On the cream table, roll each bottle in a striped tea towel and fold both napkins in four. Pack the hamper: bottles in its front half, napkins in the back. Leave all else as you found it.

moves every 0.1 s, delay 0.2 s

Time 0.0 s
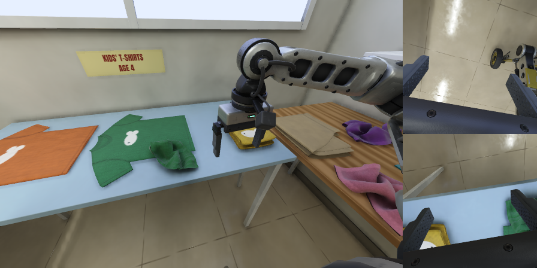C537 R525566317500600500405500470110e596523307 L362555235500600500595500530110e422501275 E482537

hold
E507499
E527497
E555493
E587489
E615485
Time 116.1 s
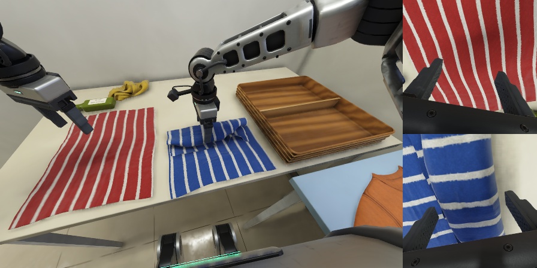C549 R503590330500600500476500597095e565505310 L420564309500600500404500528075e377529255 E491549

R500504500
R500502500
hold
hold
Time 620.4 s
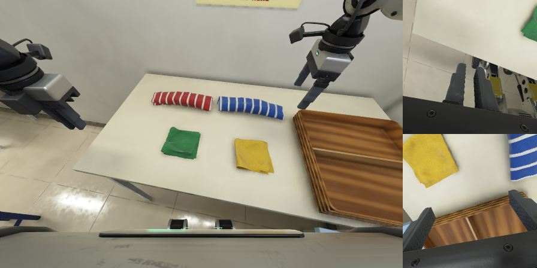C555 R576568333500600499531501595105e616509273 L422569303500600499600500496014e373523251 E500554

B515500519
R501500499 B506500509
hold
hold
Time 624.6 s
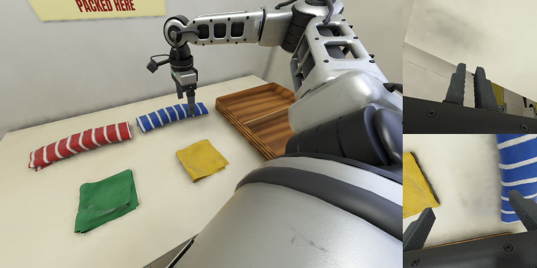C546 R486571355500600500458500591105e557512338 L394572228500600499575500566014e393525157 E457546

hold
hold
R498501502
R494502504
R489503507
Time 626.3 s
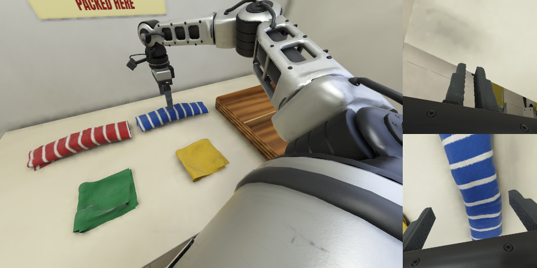C546 R465576371500600500456500590105e530515341 L394572228500600499575500566014e393525157 E457546

hold
hold
R500502501
R499504502
R499508503
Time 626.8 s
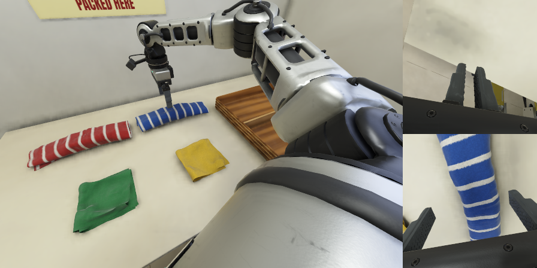C546 R464576371500600500456500590105e529515341 L394572228500600499575500566014e393526157 E457546

R498511504
R498516505
R498519505
R498520504
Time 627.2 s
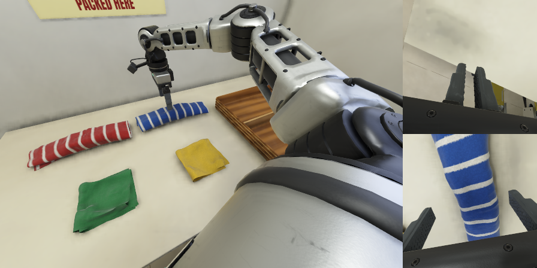C546 R464581373500600500457500590105e528518341 L394572228500600499575500566014e393526157 E457546

R499520503
R500521501e497505500
R500521500e498505500
R499518500
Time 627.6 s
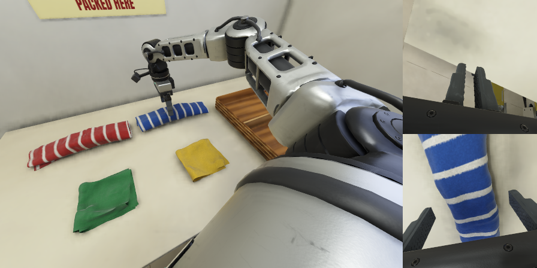C546 R463590374500600500456500590105e526522341 L394572228500600499575500566014e393526157 E457546

R500516500
R500512500
R500508500
R500504500
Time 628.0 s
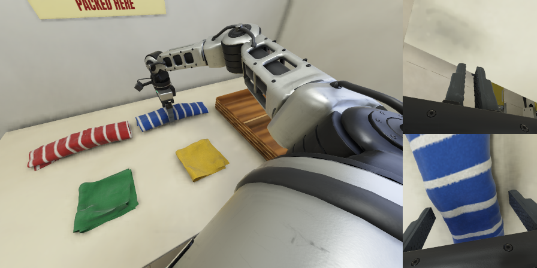C546 R463598374500600500456500590105e525525341 L394572228500600499575500566014e393526157 E457546

hold
hold
R500500500500500500488
hold
hold
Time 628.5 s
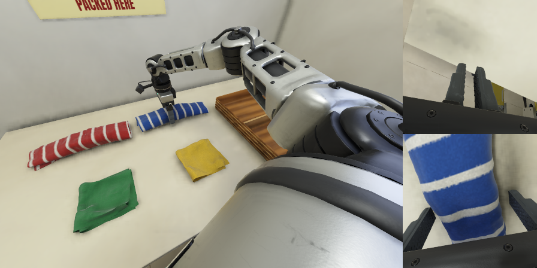C546 R463599374500600500456500590105e525525341 L394572228500600499575500566014e393526157 E457546

hold
R500500500500500500489
hold
R500500500500500500490
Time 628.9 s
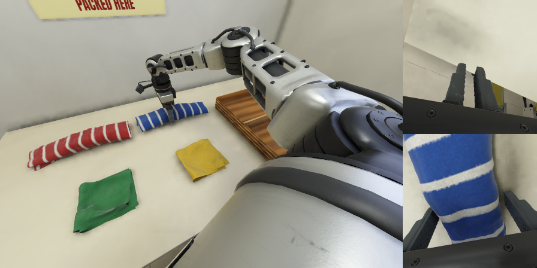C546 R463599374500600500456500590082e525525341 L394572228500600499575500566014e393526157 E457546

hold
R500500500500500500490
hold
R500500500500500500490
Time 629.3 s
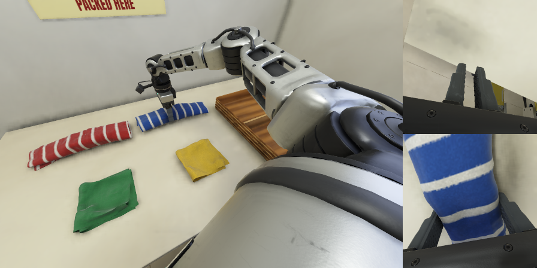C546 R463599374500600500456500590062e525525341 L394572228500600499575500566014e393526157 E457546

R500500500500500500490
R500500500500500500490
R500500500500500500490
R500500500500500500490
hold
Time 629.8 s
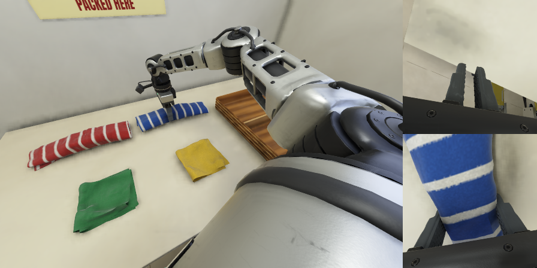C546 R463599374500600500456500590060e525525341 L394572228500600499575500566014e393526157 E457546

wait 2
R500498500
R500496500
R500492500
R500488500
R500485500
R500483500
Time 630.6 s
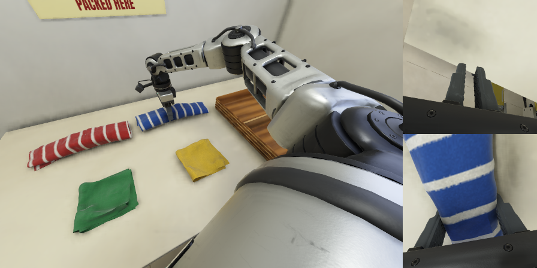C546 R463597374500600500456500590060e525524341 L394572228500600499575500566014e393526157 E457546

R500482500
R500482500
R500483500
R500484500
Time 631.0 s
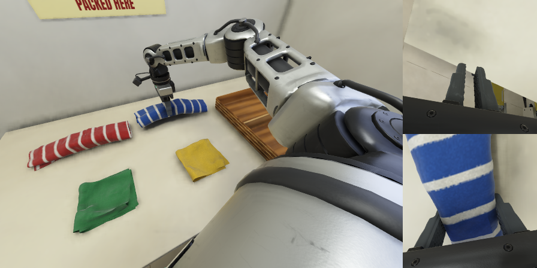C546 R463590374500600500456500590060e526521341 L394572228500600499575500566014e393526157 E457546

R500485500
R500487500
R499490500
R499494499
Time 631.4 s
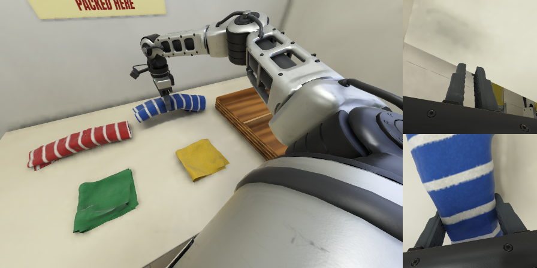C546 R463583374500600500456500590060e527518341 L394572228500600499575500566014e393526157 E457546

R500497499
hold
hold
R500499500
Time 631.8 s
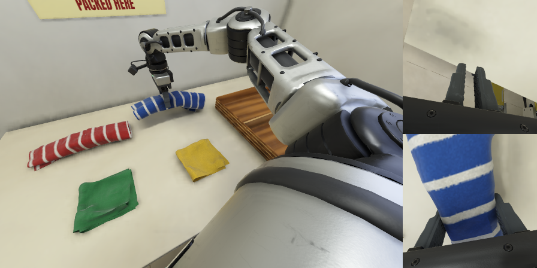C546 R463581374500600500456500590060e527518341 L394572228500600499575500566014e393526157 E457546

hold
hold
R501495499
R503491498
R505486497
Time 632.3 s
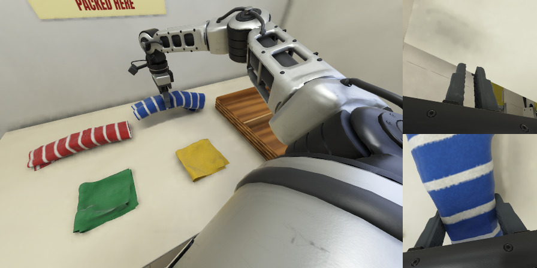C546 R463581374500600500456500590060e527518341 L394572228500600499575500566014e393526157 E457546

R507482495
R509477494
R510474494
R512474493
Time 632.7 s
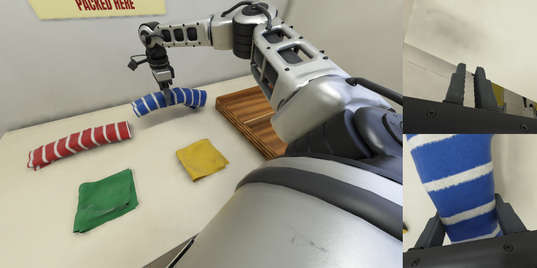C546 R466575372500600500456500590060e531514340 L394572228500600499575500566014e393526157 E457546

R515476491
R519480490
R522485490e524493498
R525490490e527494497
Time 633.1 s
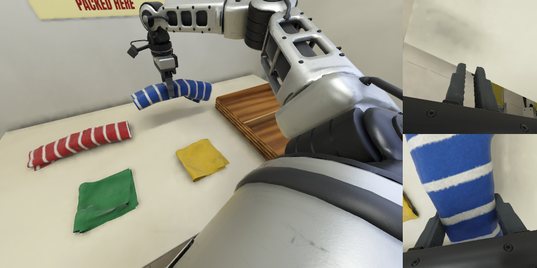C546 R472564368500600500456500590060e539510340 L394572228500600499575500566014e393526157 E457546

R527494490e528498497
R527497490e529502497
R527499490e529504496
R527499490e528505495
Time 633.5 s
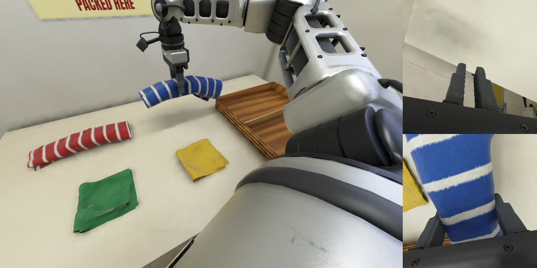C546 R483561364500600500456500590060e552509338 L394572228500600499575500566014e393525157 E457546

R527499490e528506494
R527498490
R527498490
R527498490
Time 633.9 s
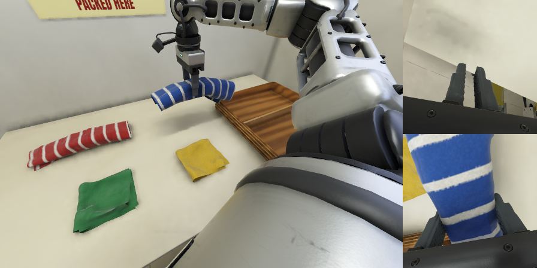C546 R495561360500600500456500590060e564512336 L394572228500600499575500566014e393525157 E457546

R527498490
R527499490
R527498490
R527498490
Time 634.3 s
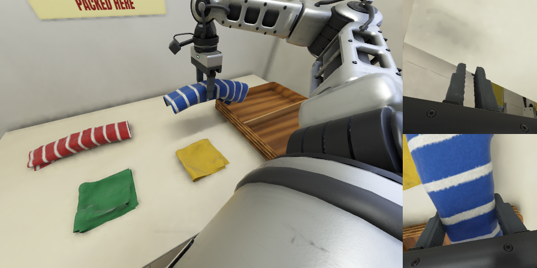C546 R507560355500600500456500590060e576517332 L394572228500600499575500566014e393526157 E457546

R527498490
R527499489
R527499490
R527498490
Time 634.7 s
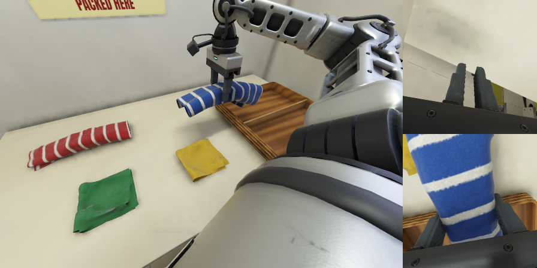C546 R519560351500600500456500590060e586525327 L394572228500600499575500566014e393526157 E457546

R527498490
R526498490
R526499490
R523499491e514511485
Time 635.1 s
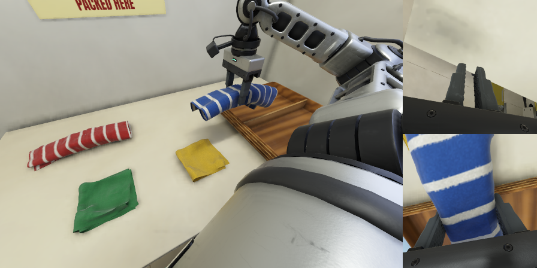C546 R531560346500600500456500590060e594533320 L394572228500600499575500566014e393526157 E457546

R519499493e513503485
R518499494e513498485 L500500500
R521498493e513499482
R525498493e515500478
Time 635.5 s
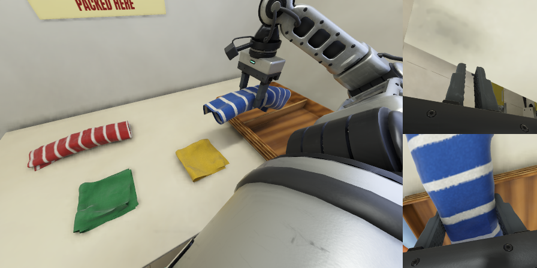C546 R540560343500600500456500590060e600536313 L394572228500600499575500566014e393526157 E457546

R528498494e516498474
R529500495e515497473
R528500497e514495473
R528499498e513492473
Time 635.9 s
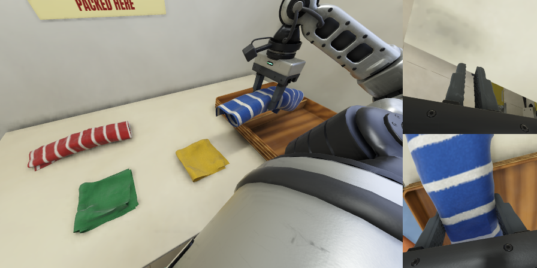C546 R552560340500600500456500590060e606536301 L394572228500600499575500566014e393526157 E457546

R529499498e512488472
R529499499e509485471
R528500499e508483471
R528500499e506482472
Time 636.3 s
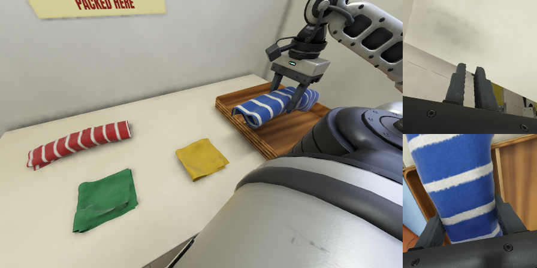C546 R565560339500600500456500590060e611531289 L394572228500600499575500566014e393525157 E457546

R529500499e503479474
R529500499e501479476
R529499499e500481478
R529499499e500489482
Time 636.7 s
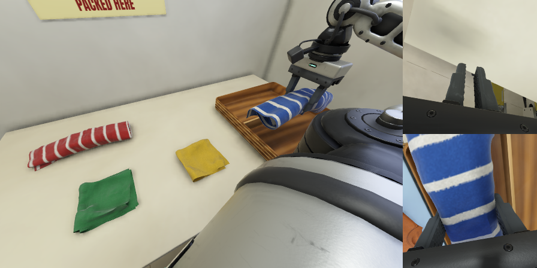C546 R577561338500600500456500590060e613522277 L394572228500600499575500566014e393526157 E457546

R528501499
R528503499
R525509498
R520515497
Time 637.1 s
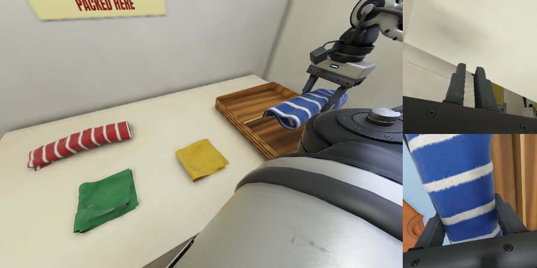C546 R590561338500600500456500590060e613520270 L394572228500600499575500566014e393526157 E457546

R511518497
R504518498
R501514498
R500509499
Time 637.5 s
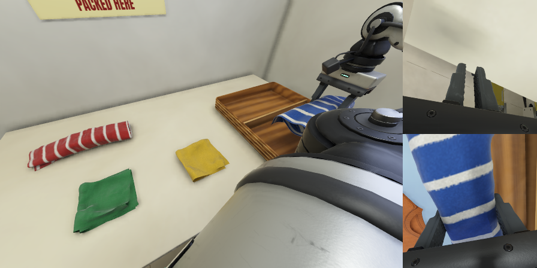C546 R597568337500600500456500590060e613522267 L394572228500600499575500566014e393526157 E457546

R500504500
R500501500
hold
hold
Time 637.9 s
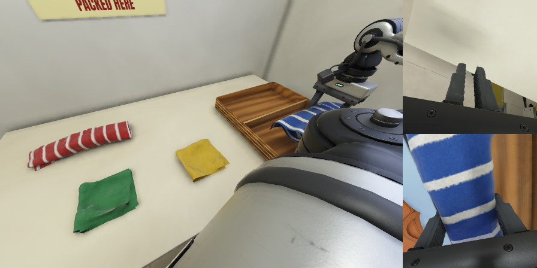C546 R598572337500600500456500590060e613522266 L394572228500600499575500566014e393526157 E457546

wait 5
R499501500
R499503500
R500506501
R500509501e501507500
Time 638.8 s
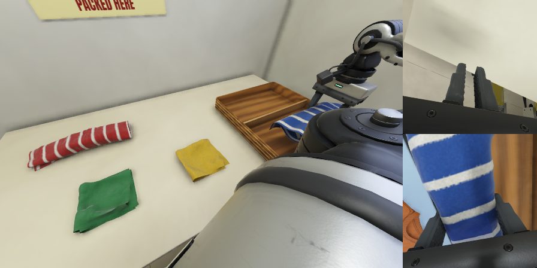C546 R597573337500600500456500590060e613522266 L394572228500600499575500566014e393526157 E457546

R499512501e501507501
R499513502
R499513503
R498513505
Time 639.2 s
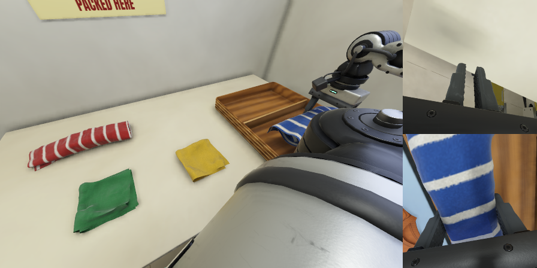C546 R597579337500600500456500590060e614525267 L394572228500600499575500566014e393526157 E457546

R497513506
R496513507
R496512507
R496511508
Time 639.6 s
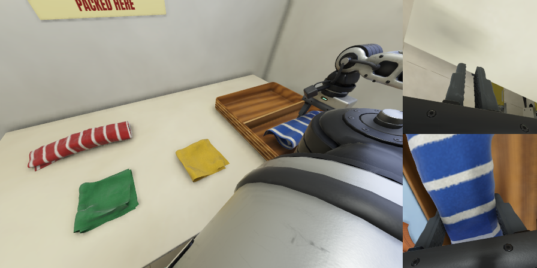C546 R596585340500600500456500590060e614526270 L394572228500600499575500566014e393526157 E457546

R496510509
R495510510
R495508511
R495507511
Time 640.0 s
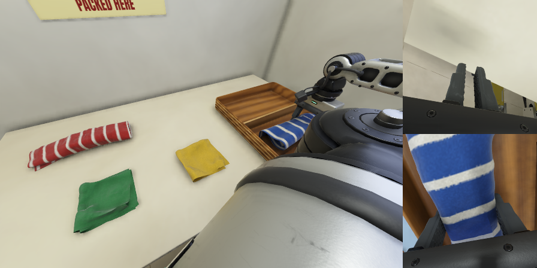C546 R594590344500600500456500590060e614526275 L394572228500600499575500566014e393526157 E457546

R494506512e498505515
R493506512e498505514
R494505512e498505513
R494505512
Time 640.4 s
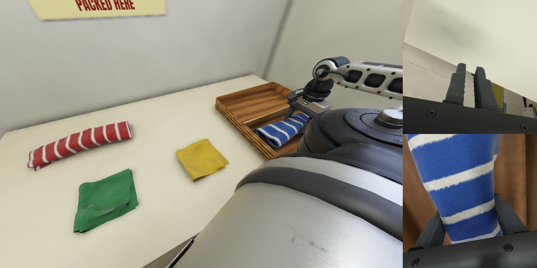C546 R591593349500600500456500590060e613527281 L394572228500600499575500566014e393525157 E457546

R494504512
R495503510
R497502507
R498501504
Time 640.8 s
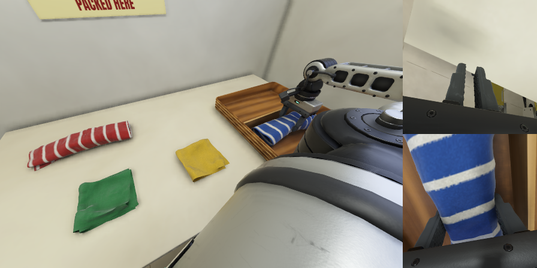C546 R589596354500600500456500590060e612529287 L394572228500600499575500566014e393525157 E457546

hold
hold
R500499500
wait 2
R500500500
hold
R500501500
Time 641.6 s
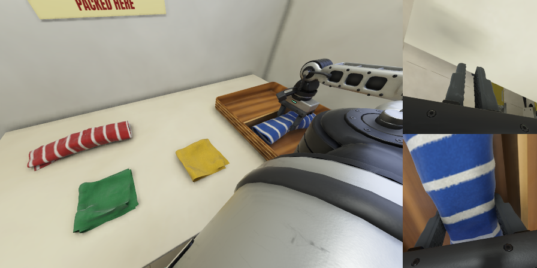C546 R589596355500600500456500590060e612529288 L394572228500600499575500566014e393525157 E457546

hold
R500501500
R500501500
R500501500
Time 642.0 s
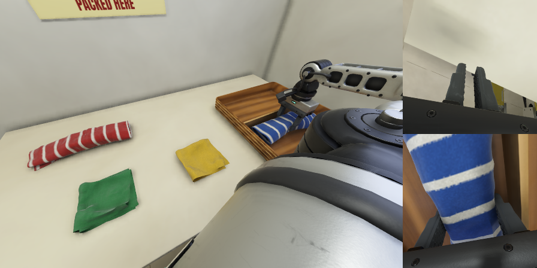C546 R588597355500600500456500590060e611529288 L394572228500600499575500566014e393525157 E457546

R500502500
hold
R500499500
hold
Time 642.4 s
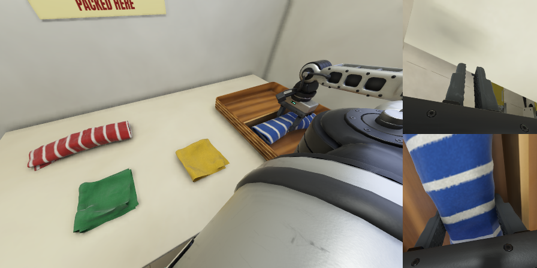C546 R588597356500600501456500590060e612529288 L394572228500600499575500566014e393526157 E457546

hold
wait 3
R501500499500500500510
hold
R500500498499500500500
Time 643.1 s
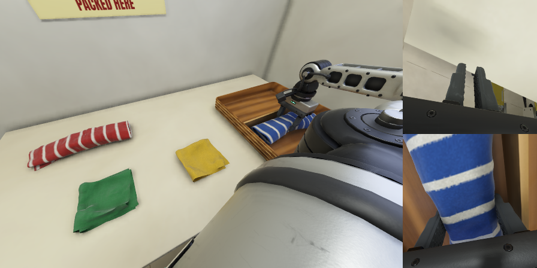C546 R588597355500600500456500590060e611529288 L394572228500600499575500566014e393525157 E457546

R500500498499500500505
hold
R501500499500500500505
hold
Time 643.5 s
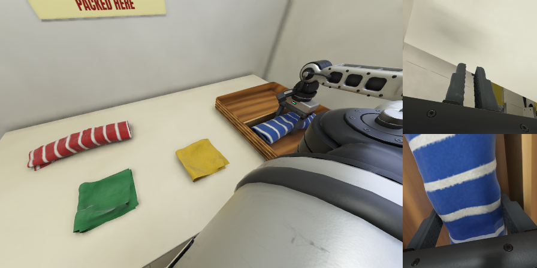C546 R589597355500600500456501590075e612529288 L394572228500600499575500566014e393525157 E457546

hold
R500500499
hold
R500497500
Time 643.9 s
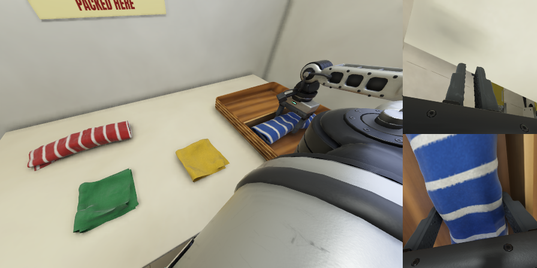C546 R589597354500600500456501590080e612528288 L394572228500600499575500566014e393525157 E457546

R500493500
R500489500
R500485500
R500480500
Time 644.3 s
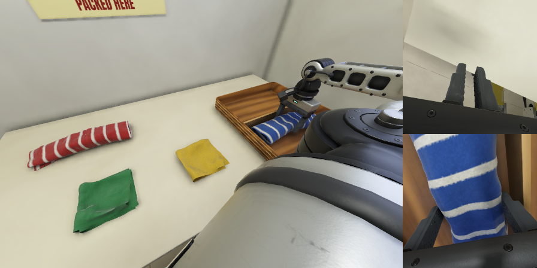C546 R589594354500600500456500590080e612528287 L394572228500600499575500566014e393526157 E457546

R500477500
R499477500
R497477499500500500503e500501500
R495477498
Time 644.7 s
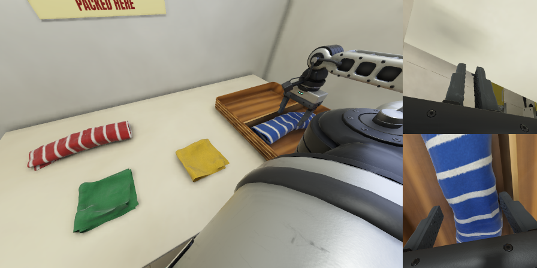C546 R589585354500600500456500590080e612526286 L394572228500600499575500566014e393526157 E457546

R493477498
R491478498
R490479497500500500504
R489479497
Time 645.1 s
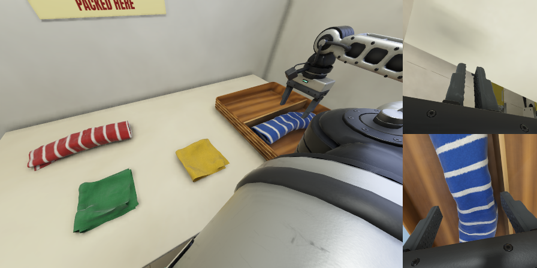C546 R586575353500600500456500590083e612526287 L394572228500600499575500566014e393525157 E457546

R489480497
R490482497e498490503
R492485498500500500503e498485501
R494489499e498490502
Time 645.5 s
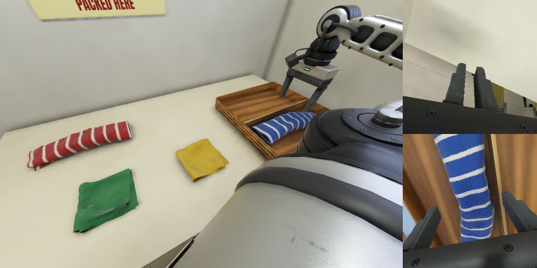C546 R581566352500600500456500590087e611524288 L394572228500600499575500566014e393525157 E457546

R496493499
hold
hold
R500500500
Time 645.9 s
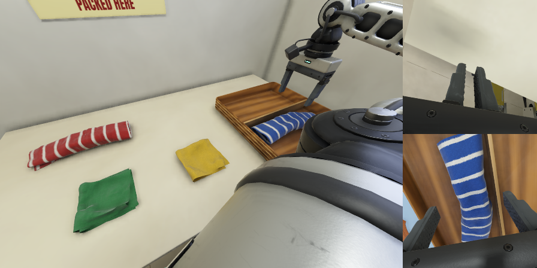C546 R579562352500600500456500590090e611521288 L394572228500600499575500566014e393526157 E457546

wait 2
R495500500500500501500
R489500500
R480500500
R473500500500500501503
R466500499
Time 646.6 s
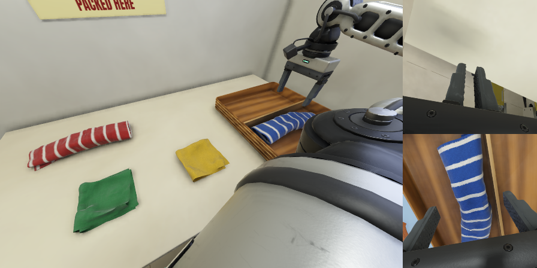C546 R576562352499600500457500590090e610521290 L394572228500600499575500566014e393526157 E457546

R461500499501500501500
R459500499501500502500
R459500499
R459500499500500502500
